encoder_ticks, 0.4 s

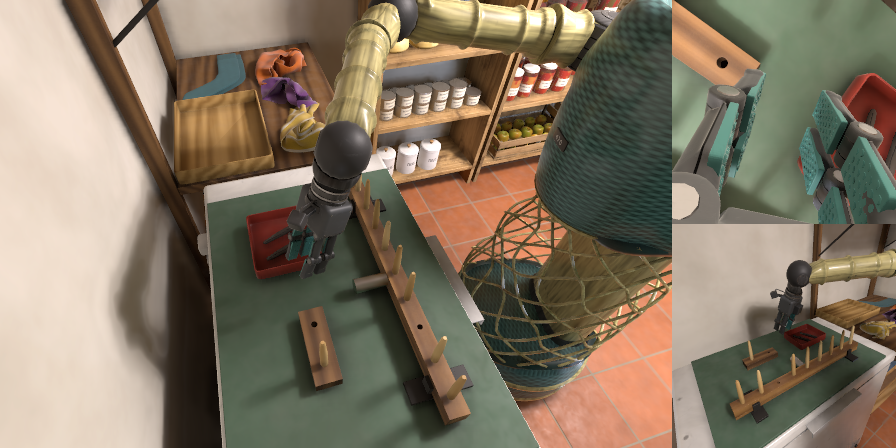R joints 99 3 86 83 84 74 47, 771 301 150, 29 19 -94, 57 -82 1, 39. Torso joints 605. Camera 712 713 731, 1 -65 -76, -100 0 -1
3172,2079,3030,2995,3001,2892,2588,39,605

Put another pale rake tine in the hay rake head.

3178,2023,3006,3068,2806,2804,2796,42,605
